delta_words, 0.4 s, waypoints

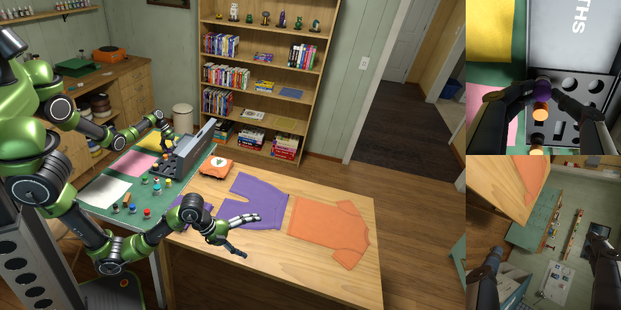R 103 774 602, 94 31 15, 24 -89 39, 126, tips 0 -75 146, 12 74 147, -12 74 147. L -347 1029 1450, 0 100 0, 94 0 -33, 20, tips 0 18 145, 12 -20 147, -12 -17 146. Base. Camera 1895, 3 58 81, 100 -6 0

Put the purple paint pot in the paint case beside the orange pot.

R right 0 tipaway 0 L down 12 near 1 tipaway 0 close 15t500491497i500510497m500507498 B500500500
